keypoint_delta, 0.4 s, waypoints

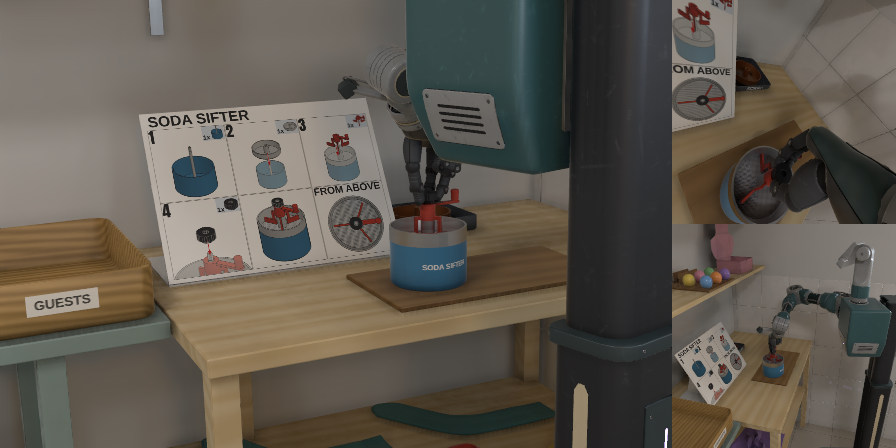R 133 317 1519, -1 100 0, 62 0 78, 20, tips 16 28 124, 24 62 126, 6 63 125, -10 43 56, -22 42 51. Base. Camera 466, -1 23 97, 100 3 0

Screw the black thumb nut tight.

R501500499495500499506500502t500498500i499501500m500501500r500500500l501500501 B500500500
